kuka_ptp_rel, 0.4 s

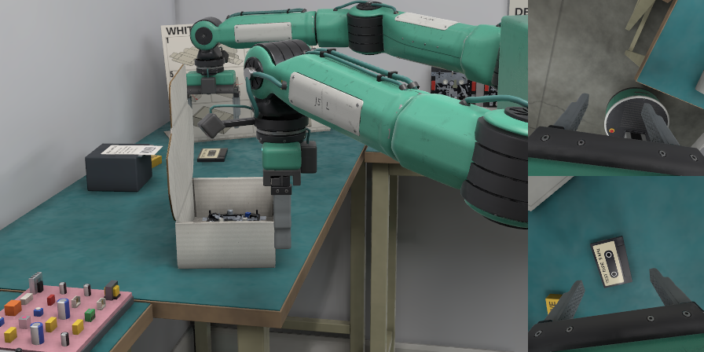R joints 100 53 -108 44 101 -88 86, 682 -644 83, -2 0 -100, -99 10 2, 98. L joints 97 56 -86 111 97 -97 55, 536 279 142, 0 0 -100, -1 -100 0, 80. Torso joints 488. Base. Camera 549 1372 524, 1 -96 -27, -100 0 -2

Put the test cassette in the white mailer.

R: PTP_REL {A1 -0.26, A2 -0.29, A3 0.14, A4 -1.11, A5 0.04, A6 -0.06, A7 -0.79}
